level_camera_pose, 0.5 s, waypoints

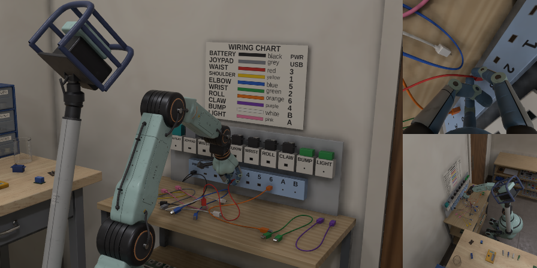R 118 579 1747, 24 85 47, 49 -52 70, 19, tips 0 28 100, 10 6 147, -11 6 147. Base. Camera 652, 0 22 98, 100 -1 0
R530645687524585547549448570019t500500500i500500500m500500500 B500500500

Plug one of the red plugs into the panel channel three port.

R531645690524585547549448570020t500500502i499504500m502505501
